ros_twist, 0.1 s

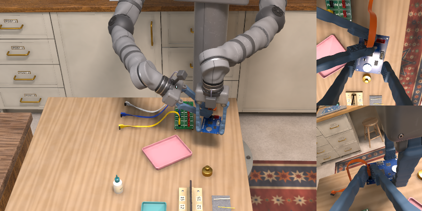R 636 66 123, -4 85 -53, 100 0 -6, 4. L 695 82 106, 0 0 -100, 1 100 0, 58. Camera 1806 173 1091, -76 -18 -63, -21 98 -3

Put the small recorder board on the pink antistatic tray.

right_twist: {linear: {x: -0.009, y: 0.003, z: -0.002}, angular: {x: 0.05, y: -0.51, z: 0.02}}
right_gripper: {position: 0.000}
left_twist: {linear: {x: 0.000, y: 0.000, z: 0.000}, angular: {x: 0.00, y: 0.00, z: 0.00}}
left_gripper: {position: 0.048}
